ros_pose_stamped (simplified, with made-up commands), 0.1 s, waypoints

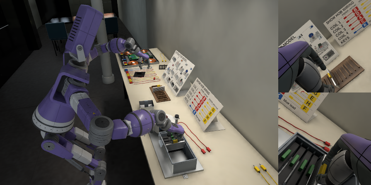R 556 -355 109, 1 -1 -100, 100 1 1, 12, tips 15 27 124, 15 63 125, 7 45 63, -10 43 56. L 543 317 274, 0 0 -100, -99 15 0, 24, tips 15 -20 125, 15 -74 126, 6 -44 74, -10 -40 66. Base. Camera 248 -1122 883, 14 86 -49, 98 -20 -6
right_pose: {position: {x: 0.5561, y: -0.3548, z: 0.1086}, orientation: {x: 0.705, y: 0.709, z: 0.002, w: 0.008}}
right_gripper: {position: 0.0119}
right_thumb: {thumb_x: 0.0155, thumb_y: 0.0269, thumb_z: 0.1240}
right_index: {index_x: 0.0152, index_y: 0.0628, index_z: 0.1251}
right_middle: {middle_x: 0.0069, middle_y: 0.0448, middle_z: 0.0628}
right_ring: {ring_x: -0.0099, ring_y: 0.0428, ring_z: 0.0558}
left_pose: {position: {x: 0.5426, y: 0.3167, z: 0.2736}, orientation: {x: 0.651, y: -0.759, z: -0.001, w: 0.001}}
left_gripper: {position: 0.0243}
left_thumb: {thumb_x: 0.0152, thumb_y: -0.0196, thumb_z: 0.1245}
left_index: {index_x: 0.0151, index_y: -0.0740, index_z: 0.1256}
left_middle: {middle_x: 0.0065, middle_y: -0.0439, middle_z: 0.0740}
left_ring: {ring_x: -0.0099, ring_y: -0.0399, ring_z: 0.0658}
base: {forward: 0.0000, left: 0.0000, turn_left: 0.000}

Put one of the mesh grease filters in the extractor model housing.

right_pose: {position: {x: 0.5559, y: -0.3548, z: 0.0798}, orientation: {x: 0.705, y: 0.709, z: 0.003, w: 0.008}}
right_gripper: {position: 0.0000}
right_thumb: {thumb_x: 0.0161, thumb_y: 0.0384, thumb_z: 0.1210}
right_index: {index_x: 0.0170, index_y: 0.0518, index_z: 0.1219}
right_ring: {ring_x: -0.0099, ring_y: 0.0418, ring_z: 0.0564}
left_pose: {position: {x: 0.5425, y: 0.3168, z: 0.2736}, orientation: {x: 0.651, y: -0.759, z: -0.001, w: 0.001}}
left_gripper: {position: 0.0245}
left_thumb: {thumb_x: 0.0153, thumb_y: -0.0189, thumb_z: 0.1245}
left_index: {index_x: 0.0149, index_y: -0.0743, index_z: 0.1256}
left_middle: {middle_x: 0.0065, middle_y: -0.0439, middle_z: 0.0737}
left_ring: {ring_x: -0.0099, ring_y: -0.0401, ring_z: 0.0656}
base: {forward: -0.0002, left: 0.0005, turn_left: 0.000}
